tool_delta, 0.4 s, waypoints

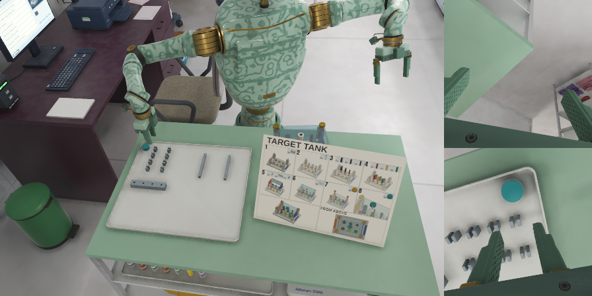R -367 979 997, 2 100 -2, 21 1 98, 36. L 574 825 1088, 10 92 -37, 96 0 28, 110. Base. Camera 1056, -6 73 68, 100 8 0

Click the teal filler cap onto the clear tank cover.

R541501527501501493500 L500500500 B500500500
